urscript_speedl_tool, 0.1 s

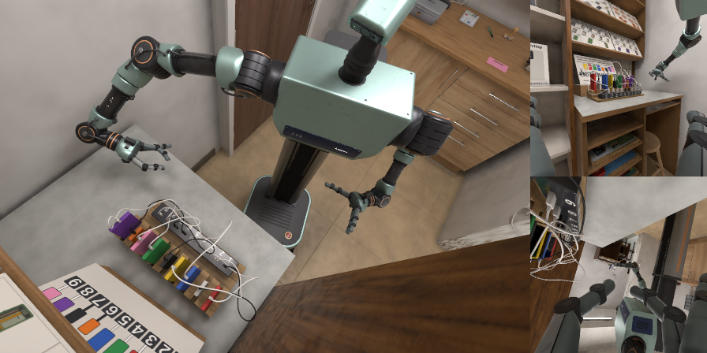R -268 821 419, 90 34 -28, 18 30 94, 60, tips 0 -14 146, 12 104 128, -12 23 147. L 387 900 315, -94 -20 -28, -29 5 95, 126, tips 0 96 132, 12 -103 128, -12 -103 128. Base. Camera 1848, 11 90 43, 99 -12 0

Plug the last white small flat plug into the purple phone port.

halt
